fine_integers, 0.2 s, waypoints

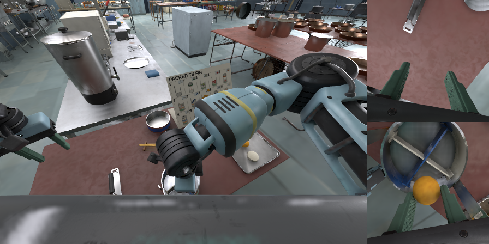R 261 -23 163, 7 -17 -98, 100 -2 7, 39. L 310 399 246, 0 0 -100, -63 77 0, 56. Base. Head 0 49. Camera 131 0 588, 66 0 -75, 0 -100 0
26081,-2301,16252,21297,20739,-1029,3883,31043,39929,24630,10537,-29589,15,5552,0,0,0,0,8494

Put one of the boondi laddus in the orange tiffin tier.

26181,-2602,14952,21297,20746,-1027,3664,31039,39936,24622,10523,-29591,-5,5552,5,1,0,0,8477
